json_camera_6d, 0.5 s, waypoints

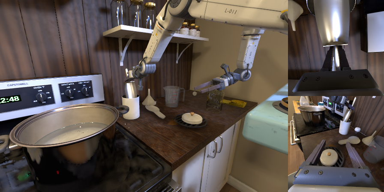R 311 -36 743, -94 34 3, -6 -27 96, 70. L -101 -100 824, -47 13 87, -86 15 -49, 16. Camera 355, -1 -96 -27
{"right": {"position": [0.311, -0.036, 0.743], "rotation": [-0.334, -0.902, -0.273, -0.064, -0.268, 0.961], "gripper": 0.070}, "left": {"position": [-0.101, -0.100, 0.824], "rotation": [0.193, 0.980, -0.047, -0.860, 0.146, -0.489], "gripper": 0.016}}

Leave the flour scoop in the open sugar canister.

{"right": {"position": [0.310, -0.036, 0.743], "rotation": [-0.336, -0.902, -0.270, -0.062, -0.265, 0.962], "gripper": 0.070}, "left": {"position": [-0.097, -0.030, 0.839], "rotation": [0.228, 0.967, -0.114, -0.860, 0.146, -0.488], "gripper": 0.000}}
